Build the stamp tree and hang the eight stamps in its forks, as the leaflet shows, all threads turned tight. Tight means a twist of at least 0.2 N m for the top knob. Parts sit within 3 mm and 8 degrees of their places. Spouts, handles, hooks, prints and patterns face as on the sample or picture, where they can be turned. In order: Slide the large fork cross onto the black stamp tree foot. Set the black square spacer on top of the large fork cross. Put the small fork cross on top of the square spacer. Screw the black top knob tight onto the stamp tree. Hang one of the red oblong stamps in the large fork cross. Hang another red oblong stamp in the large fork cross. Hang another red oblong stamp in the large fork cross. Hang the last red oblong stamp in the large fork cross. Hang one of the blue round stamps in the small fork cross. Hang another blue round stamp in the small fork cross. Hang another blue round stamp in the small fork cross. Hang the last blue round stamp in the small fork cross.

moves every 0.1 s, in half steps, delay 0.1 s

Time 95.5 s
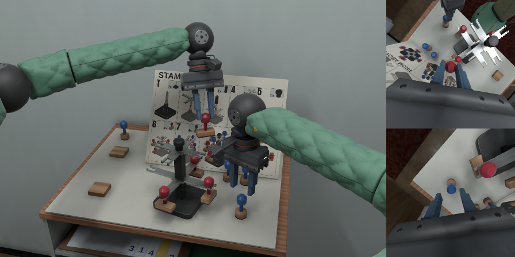C528 R530654458500600499426500567043e600602353 L504621501511593465405500470025e379585470

L412488515500464500500e409504503
L407504510500464500500e404512500
L406518506500462500500e398518496
L404532502500462500500e397526492
L405540498500464500500e402526488
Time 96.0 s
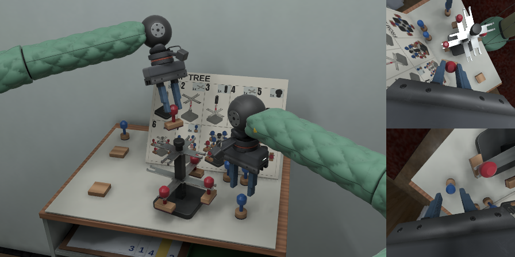C528 R530654458500600500426500567043e600602353 L481621504523593471420500439025e350587469

L410546492498464501500e405524483
R499502498 L416552486498464501500e410524480
Re495494510 L433562475500464500500
L459574456500470500500
L489574445500476500500
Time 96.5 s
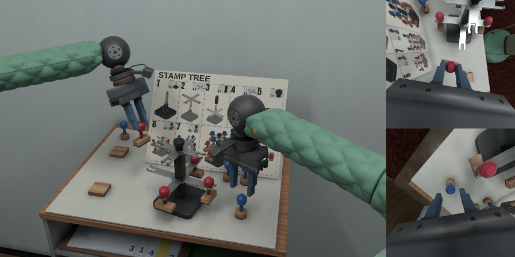C528 R530654459500600500426500567043e600601353 L460636499531593480446500416025e324592463

L514576437500484500500
L530554447500492500500
L529536459500496500500
L520518475
L509508487500498500500
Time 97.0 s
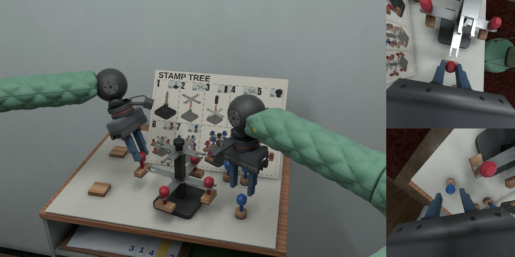C528 R530655459500600500426500567043e600601353 L464649487533593483454500411025e324599463

hold
hold
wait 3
R501500497 L501500497
hold
hold
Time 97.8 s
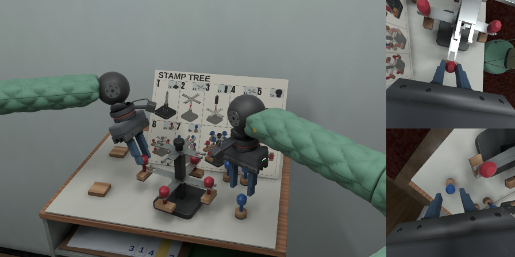C528 R530654458500600500426500567043e600601353 L465650487533593483454500411025e325599463

hold
R499512498 L506502494
R499522498 L515502489
R501532497 L523502487500502500500
R499534498 L527502485
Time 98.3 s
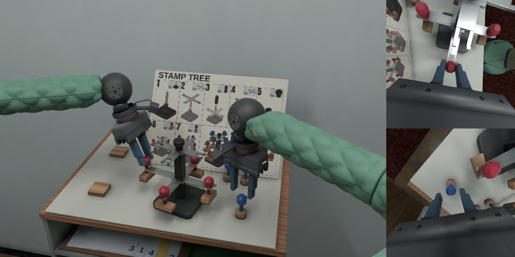C528 R530658458500600500426500567043e600603353 L468650485533593483454500411025e327599464

R499530498 L522504485
R499524498 L517506488
R499514498 L506510494
L501512496
L499508498
